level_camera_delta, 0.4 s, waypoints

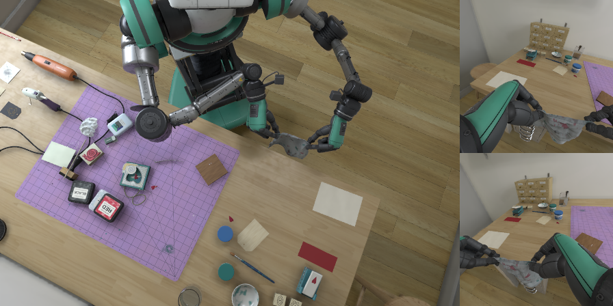R 149 950 330, 61 74 -27, -40 -1 -92, 0, tips 15 39 125, 17 53 126, 7 45 63, -10 43 56, -22 42 51. L 260 960 292, -66 74 -13, -20 -1 98, 0, tips 15 -37 126, 17 -49 125, 6 -45 63, -10 -43 56, -22 -42 51. Camera 1046, 0 96 27, 100 0 0

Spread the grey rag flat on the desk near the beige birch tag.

R500500500500500501500t501518494i502484494m500500500r500500500l500500500 L500500500500500500500t501482494i502515493m500500500r499500500l501501500
